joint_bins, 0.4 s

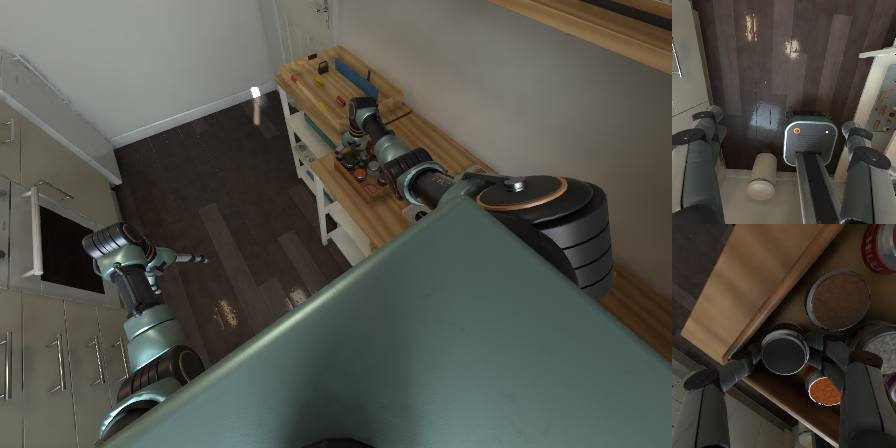R joints 42 25 43 24 -84 118, 604 -458 902, 8 8 -99, -71 -69 -12, 45, tips 0 -32 145, 12 31 147, -12 31 147. L joints 24 0 78 0 -101 90, 544 237 896, 0 0 -100, 0 -100 0, 126, tips 0 75 145, 12 -74 147, -12 -74 147. Torso joints 831. Base. Camera 108 -39 1574, 39 -28 -88, -58 -82 0

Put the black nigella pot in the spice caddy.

130 127 122 127 132 126 61 128 128 129 128 127 127 128 127 127 129 128 127 128 128 128 255 128 128 128 128 128 128 128 128 128 128 128 128 128
